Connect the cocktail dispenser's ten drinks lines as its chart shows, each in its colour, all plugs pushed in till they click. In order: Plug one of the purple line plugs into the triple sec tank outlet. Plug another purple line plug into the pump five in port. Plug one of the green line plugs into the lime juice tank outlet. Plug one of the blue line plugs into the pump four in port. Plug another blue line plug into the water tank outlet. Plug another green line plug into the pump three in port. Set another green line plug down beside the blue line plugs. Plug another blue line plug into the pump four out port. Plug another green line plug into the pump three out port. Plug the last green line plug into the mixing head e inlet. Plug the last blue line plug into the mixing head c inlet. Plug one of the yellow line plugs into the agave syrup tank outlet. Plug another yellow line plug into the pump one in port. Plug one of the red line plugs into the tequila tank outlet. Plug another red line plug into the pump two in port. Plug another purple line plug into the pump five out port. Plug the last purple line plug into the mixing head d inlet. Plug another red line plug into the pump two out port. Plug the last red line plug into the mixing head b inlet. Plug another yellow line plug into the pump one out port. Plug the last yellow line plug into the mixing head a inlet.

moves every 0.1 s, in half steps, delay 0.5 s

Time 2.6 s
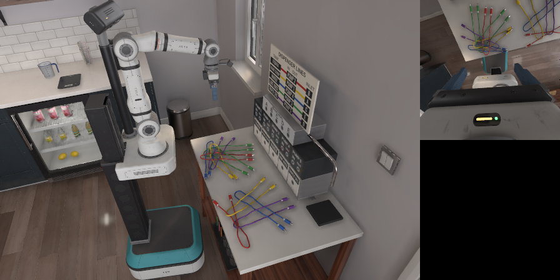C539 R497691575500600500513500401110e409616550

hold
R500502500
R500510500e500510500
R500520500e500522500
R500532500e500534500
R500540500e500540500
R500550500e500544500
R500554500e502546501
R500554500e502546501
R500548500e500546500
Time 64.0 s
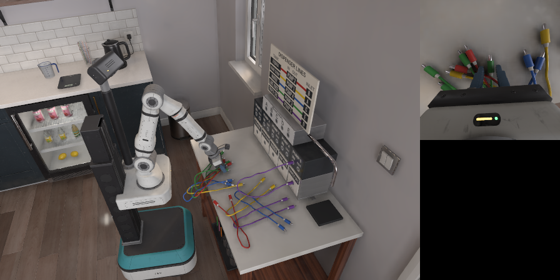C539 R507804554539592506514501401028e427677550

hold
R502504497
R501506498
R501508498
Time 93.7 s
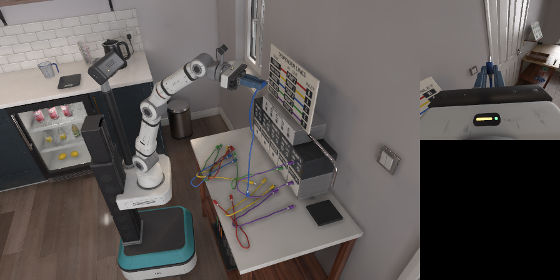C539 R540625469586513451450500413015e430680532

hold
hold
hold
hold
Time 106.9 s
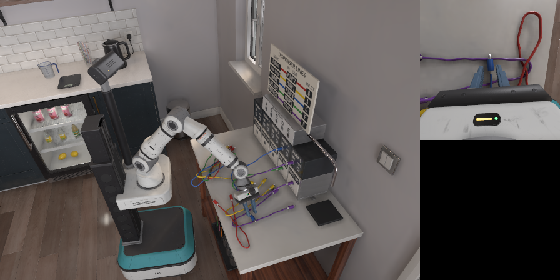C539 R537802471521589459411500454028e455694525

hold
R500500500500500500472
hold
hold
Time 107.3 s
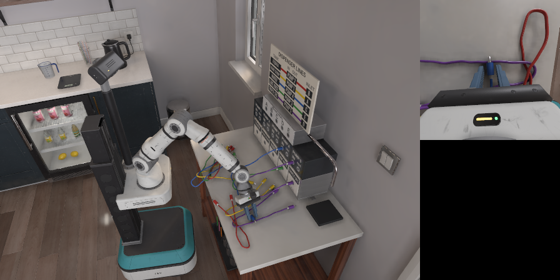C539 R538805469521589460411500454028e458697523

hold
R500498500
hold
R496484507
R487458518
R469434530500494500500
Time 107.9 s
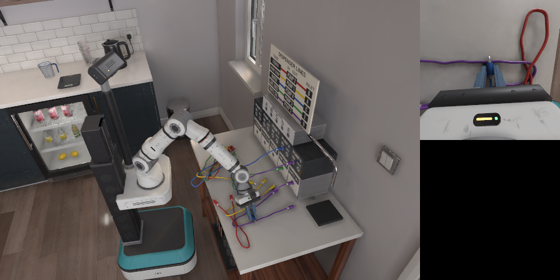C539 R538805469521589460411500454016e458697523

R444430537498486499500
R422438538498476499500
R408448535498470499500
R404454535498468499500
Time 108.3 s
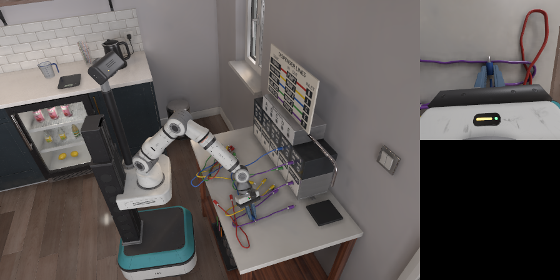C539 R538805469521589460411500454015e458696524

R407454541498466499500
R419448553498464499500
R433442565498462499500
R450436575498460499500
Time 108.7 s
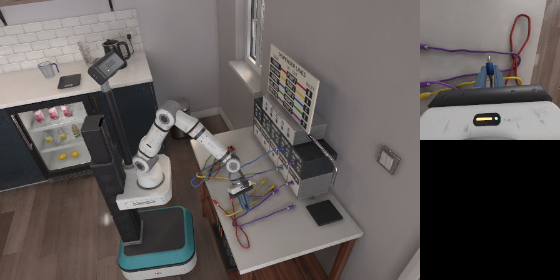C539 R528792476526588461416500446015e444686530

R466432584500460500500
R482432591502462501500
R495434596502464501500
R509438600500464500500
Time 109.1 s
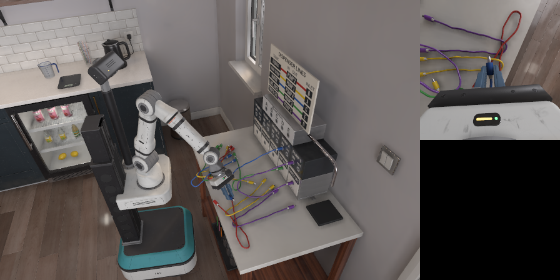C539 R510782485535587466431500428015e422676538

R522444603499462502500
R535460603499462502500
R550478602496462502500
R564498597495464501500
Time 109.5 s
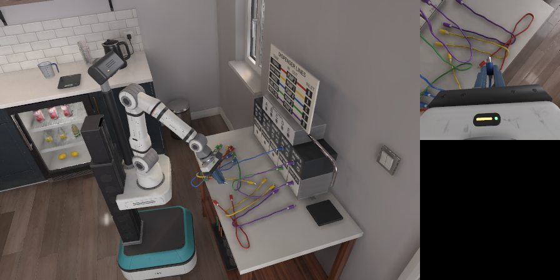C539 R502769501544587476452500412015e402673548

R575516590493466500500
R581532579493470500500
R584542571492474498500
R587546566492476498500
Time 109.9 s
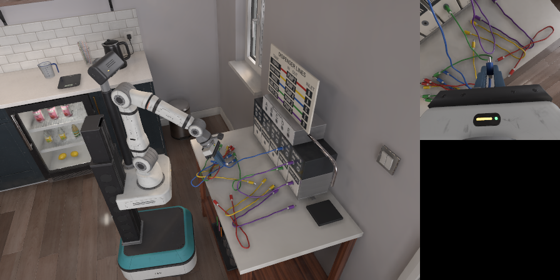C539 R506758521548587486476498403015e394673550

R588550564490478497500
R586552563490478497500
R586554563490478497500
R587554557493478496500
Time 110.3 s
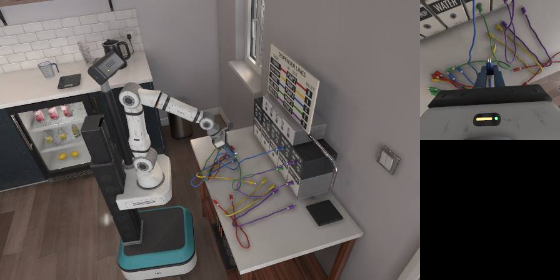C539 R519760538549587493498493400015e404673549

R590558552493482496500
R587564541495486497500
R585570528
R579564515
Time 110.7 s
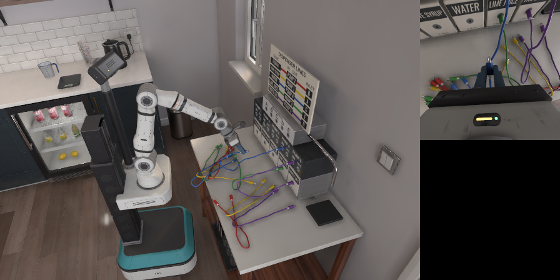C539 R536770551552586495514486402015e423676550

R569550512
R550530510
R527514506
R510504503
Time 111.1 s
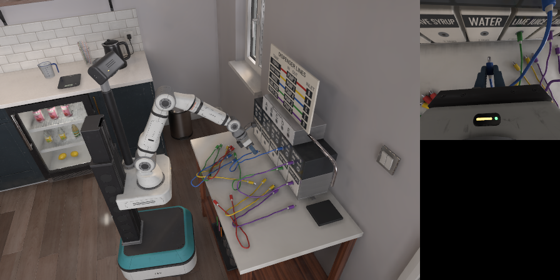C539 R553781560554584497526480405015e442683554

hold
hold
hold
hold
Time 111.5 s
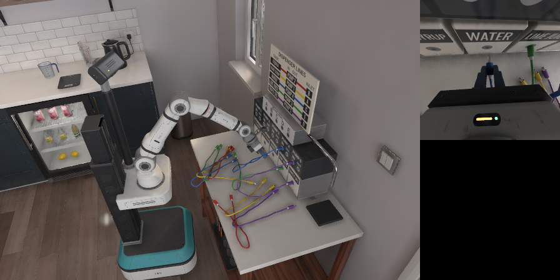C539 R566791563554584497527480406015e456692556

hold
hold
hold
hold
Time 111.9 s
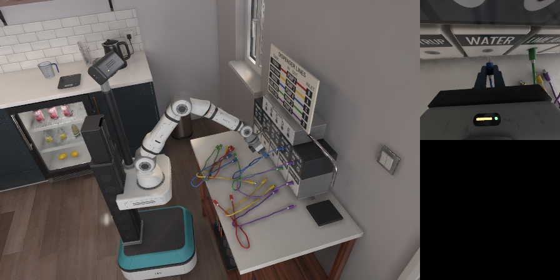C539 R567792563554584498527480406015e458692556

R507498504
R514498508
R518500508
R516502505
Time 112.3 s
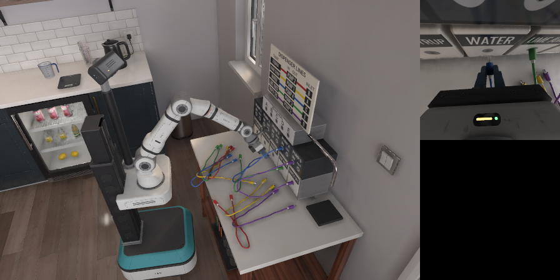C539 R567792563554584498527480406015e458692556

R514504504
R514504504
R518502506
R522502506
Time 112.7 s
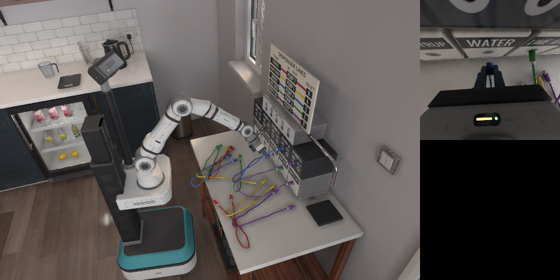C539 R569792564554584498527480406015e458693557

R526500508
R528500507
hold
hold
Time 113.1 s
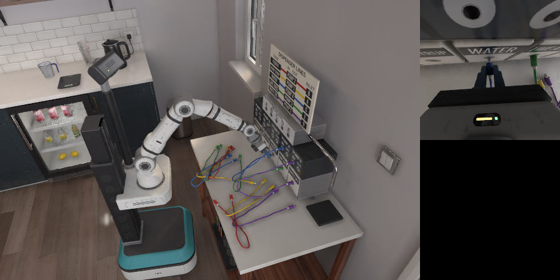C539 R571792565554584497527480406015e461695557

R508500502
R500500500
hold
R498500499
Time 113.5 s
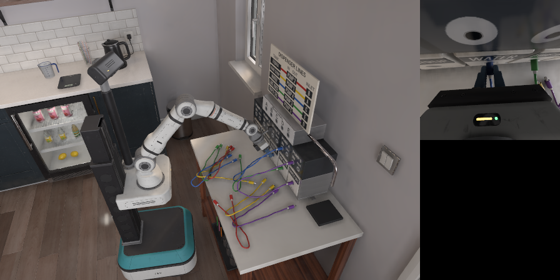C539 R574792566552585497527480406015e463697558

hold
hold
R500500500500500500513
hold
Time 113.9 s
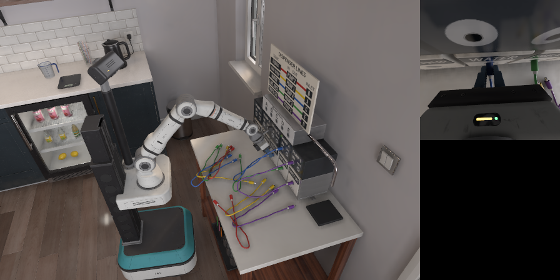C539 R574792566553585497527480406015e463696558

hold
hold
R496494500
R484474500
R466450499
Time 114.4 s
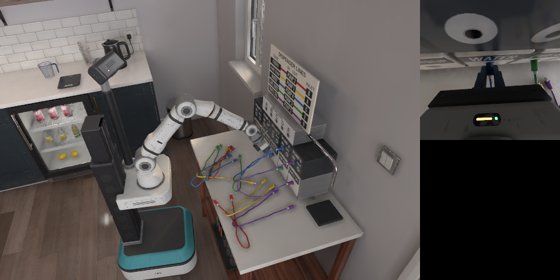C539 R574792566554584498527480406015e462696558

R436442491500498500500
R414450485500494500500
R413470487503480502500
R422484495505464503500
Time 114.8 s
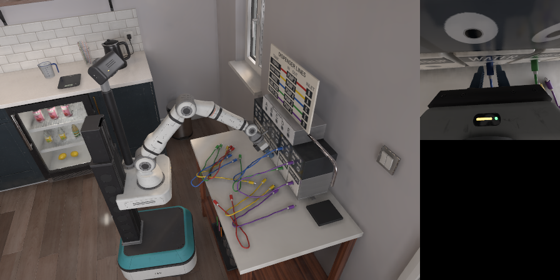C539 R574792566554584498527480406028e462696558

R437494501506452506500
R444496505506446506500
R453498510506442506500
R455500511506440506500
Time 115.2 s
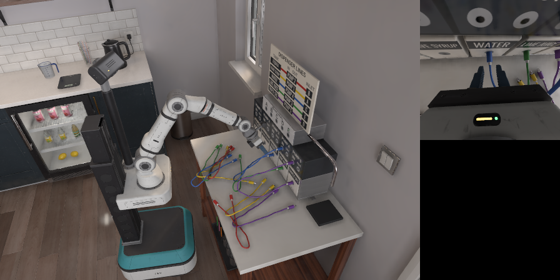C539 R563782564554584499528480406028e450688556

R455500511505438507500
R453498510505436507500
R456500509504434509500
R454502508504434509500
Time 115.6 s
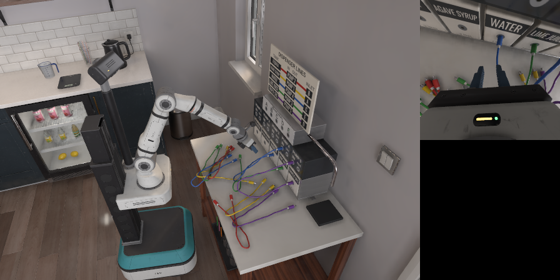C539 R549780564550585517555484418028e440682551

R455502506501436510500
R456500505501440510500
R460500505501446510500
R468500503500456507500
